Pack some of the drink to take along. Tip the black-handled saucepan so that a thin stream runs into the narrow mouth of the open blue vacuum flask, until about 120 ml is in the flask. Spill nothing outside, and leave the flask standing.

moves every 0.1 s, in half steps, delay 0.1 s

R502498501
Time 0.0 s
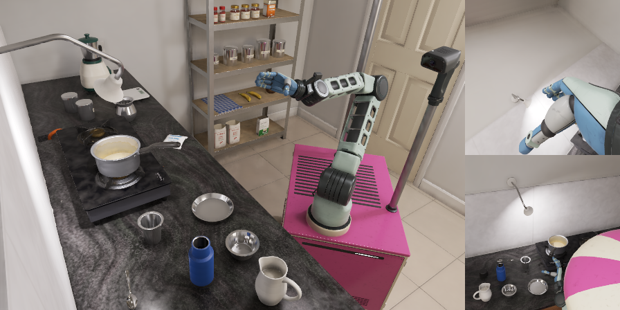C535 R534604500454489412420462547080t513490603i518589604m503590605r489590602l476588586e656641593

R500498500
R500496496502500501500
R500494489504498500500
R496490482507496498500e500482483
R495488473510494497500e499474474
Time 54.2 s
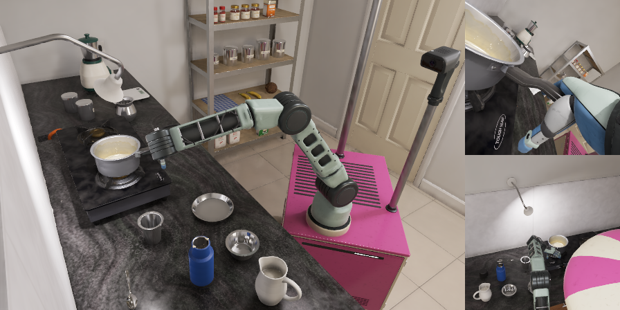C535 R442672498498595532484468593080t514490604i518587605m503588605r490589603l477585587e549623491

R523462490
R535450486
R548446486e537476510
R560446488e546470515
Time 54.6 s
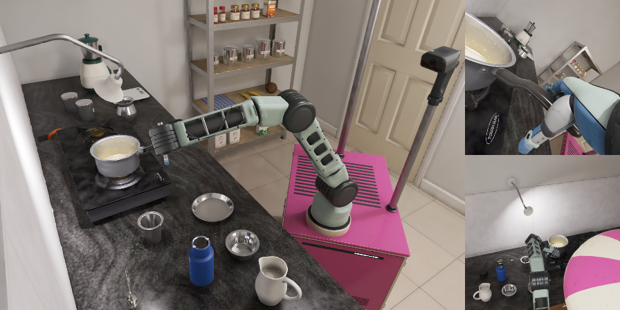C535 R447665495498595532484468593080t513490603i518589604m503590605r490590602l477588586e553621491

R565448492
R566448491
R560452493t499499500
R556458493
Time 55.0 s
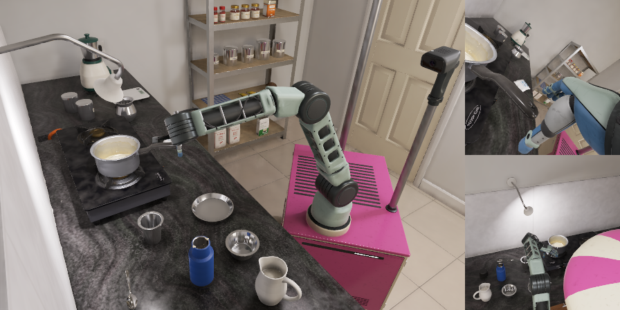C535 R460654492498595532484468593080t513490603i518589604m503590605r490590602l477588586e565614494

R540470496
R526480499
R513490500
R506494500
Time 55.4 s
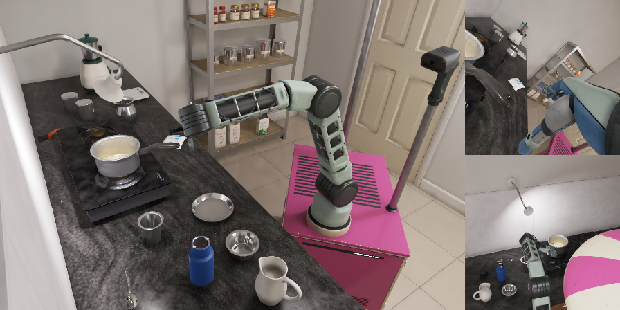C535 R468648491498595532484468593080t513489603i518589604m503590605r490590602l477588586e572610495

hold
hold
hold
hold
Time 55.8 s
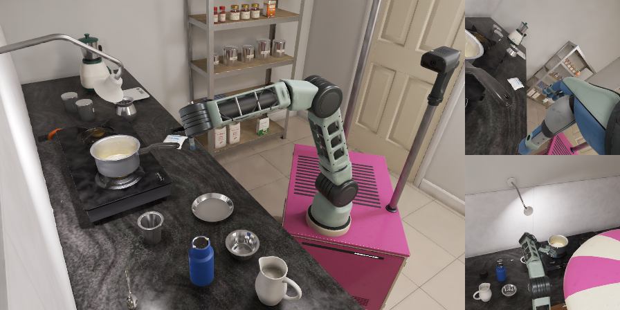C535 R469647491498595532484468593080t513489603i518589604m503590605r490590602l477588586e572610495

hold
hold
hold
hold
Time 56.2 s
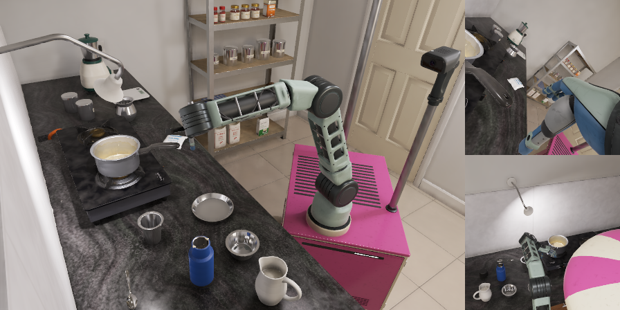C535 R469647491498595532484468593080t513489603i518589604m503590605r490590602l477588586e572610495

hold
hold
hold
hold
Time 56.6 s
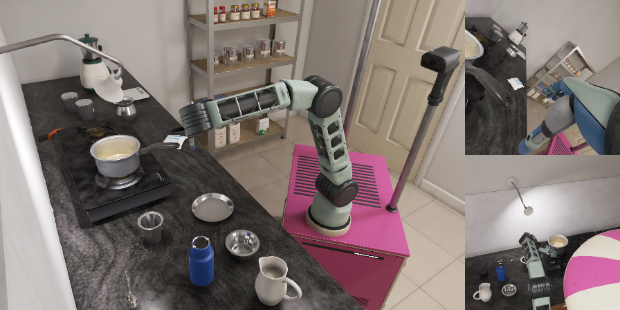C535 R469647491498595532484468593080t513489603i518589604m503590605r490590602l477588586e572610495

hold
hold
hold
hold
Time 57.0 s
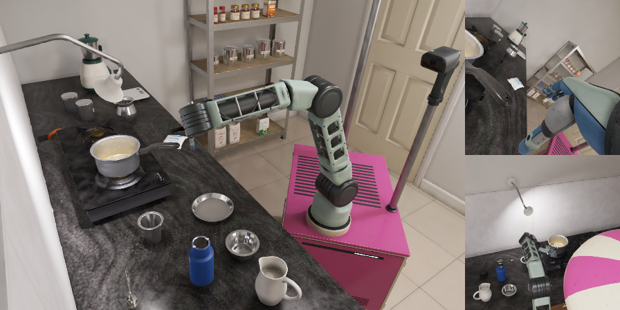C535 R469647491498595532484468593080t513489603i518589604m503590605r490590602l477588586e572610495

hold
hold
